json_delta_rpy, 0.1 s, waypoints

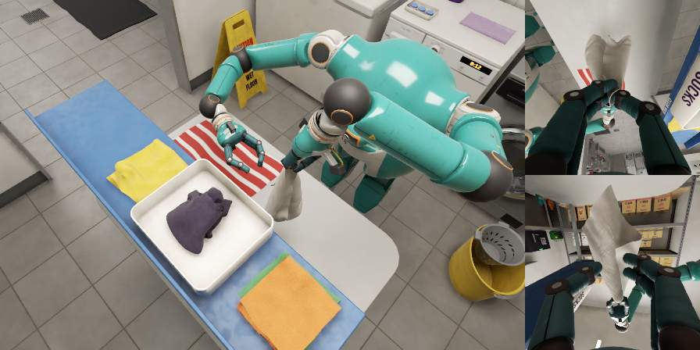R 464 -149 1040, 19 97 -14, -98 19 0, 29, tips 0 -23 146, 12 23 147, -12 23 147. L 491 8 1225, 4 -29 -96, 97 -21 11, 0, tips 0 0 145, 12 -1 146, -12 -6 148. Base. Camera 845 239 1809, -41 -37 -83, -70 72 2

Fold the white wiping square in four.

{"right": {"position": {"x": -10.6, "y": 19.0, "z": 2.9}, "rotation": {"roll": -1.1, "pitch": 0.4, "yaw": 3.5}, "thumb": {"thumb_x": 0.0, "thumb_y": -0.3, "thumb_z": 0.1}, "index": {"index_x": 0.0, "index_y": -0.1, "index_z": 0.2}, "middle": {"middle_x": 0.0, "middle_y": 0.3, "middle_z": 0.1}}, "left": {"position": {"x": -0.7, "y": 5.6, "z": -2.6}, "rotation": {"roll": 0.1, "pitch": -0.1, "yaw": -10.4}, "thumb": {"thumb_x": 0.0, "thumb_y": -28.7, "thumb_z": -20.8}, "index": {"index_x": 0.0, "index_y": 21.6, "index_z": -13.5}, "middle": {"middle_x": 0.0, "middle_y": 29.3, "middle_z": -17.9}}, "base": {"forward": 0.3, "left": 0.3, "turn_left": 0.0}}
